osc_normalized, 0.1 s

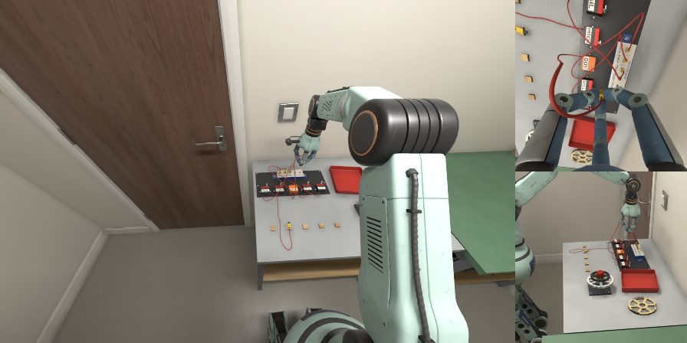R 581 -22 159, -2 9 -100, 93 -35 -5, 3, tips 0 -10 145, 9 5 146, -8 3 145. Base. Camera 51 205 688, 68 -4 -74, -6 -100 0

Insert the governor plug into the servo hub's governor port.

[0.087, -0.010, -0.092, 0.009, 0.007, -0.019, 1.00, 0.000, 0.000, 0.000, 0.000, 0.000, 0.000, 0.000, 0.000, 0.000, 0.000, 0.000, 0.000]
